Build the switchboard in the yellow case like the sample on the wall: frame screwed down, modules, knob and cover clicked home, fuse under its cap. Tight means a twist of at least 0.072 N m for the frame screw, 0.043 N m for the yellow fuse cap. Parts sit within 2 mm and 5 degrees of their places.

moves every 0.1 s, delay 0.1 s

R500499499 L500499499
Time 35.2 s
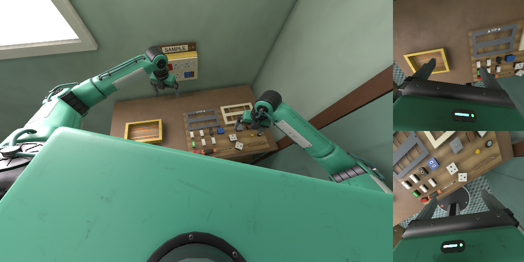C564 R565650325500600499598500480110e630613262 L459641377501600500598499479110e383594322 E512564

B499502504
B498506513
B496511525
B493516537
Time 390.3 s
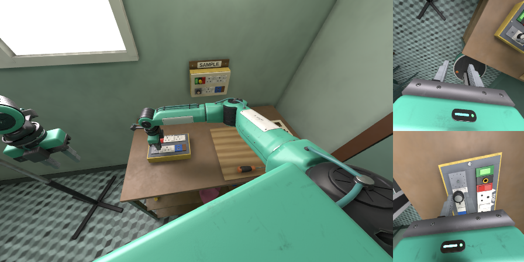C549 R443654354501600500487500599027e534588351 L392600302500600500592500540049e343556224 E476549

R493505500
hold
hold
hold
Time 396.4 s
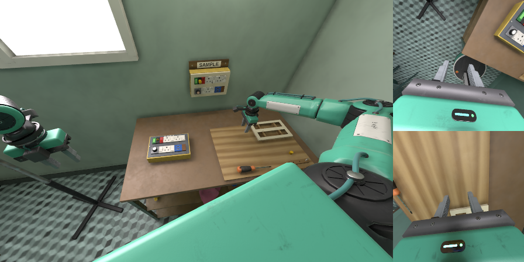C549 R579654390500600499486501599046e632567321 L391600303500600500592500540049e342556224 E476549

R550499511501499500500
R550499512e505492495
R549499512e502495498
R549499512
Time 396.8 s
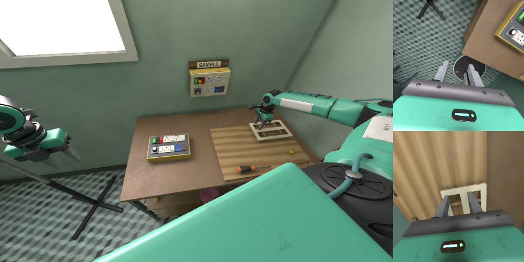C549 R604654397500600500486500599046e636564316 L391600303500600500592500540049e342556224 E476549

R548503510
R540513510
R530524507
R516525504
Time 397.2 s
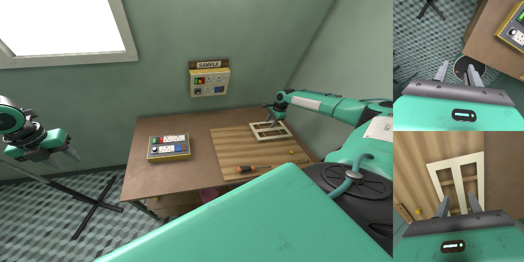C549 R623659402500600500486500599046e635567318 L391600303500600500592500540049e342556224 E476549

R506519500
R500509498
R500501498
R499499499
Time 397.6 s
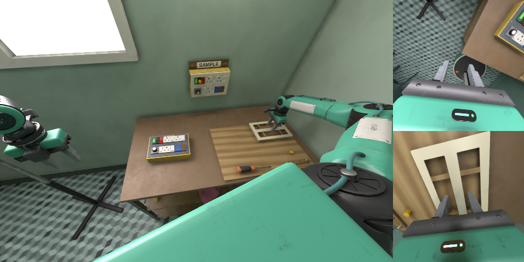C549 R626666402500600500486500599046e633569319 L391600303500600500592500540049e342556224 E476549

hold
hold
hold
R498498499
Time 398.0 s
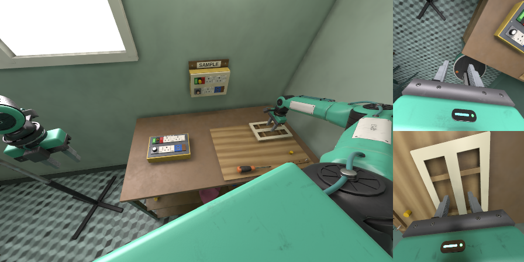C549 R626666402500600500486500599046e633569319 L391600303500600500592500540049e342556224 E476549

R497497498
hold
R500498499
hold
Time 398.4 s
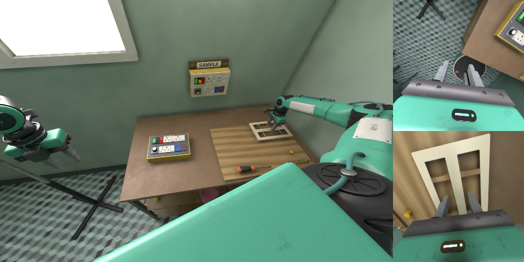C549 R626666402500600500486500599046e634569319 L391600303500600500592500540049e342556224 E476549

hold
hold
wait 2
R500504499
R500509499
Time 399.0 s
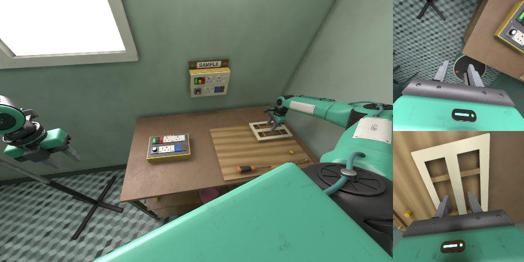C549 R626666403500600500486500599046e634569319 L391600303500600500592500540049e342556224 E476549

R499511499
R499509499
R500504499
hold
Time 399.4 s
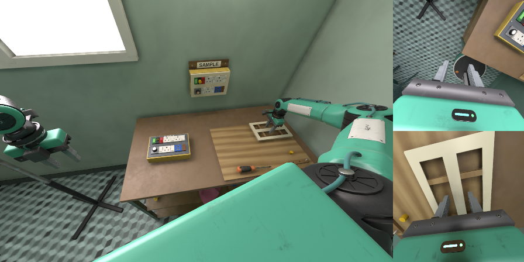C549 R626671403500600500486500599046e632571320 L391600303500600500592500540049e342556224 E476549

hold
R499498499500500500460
R499498499500500500460
R499499499500500500462
R500499499
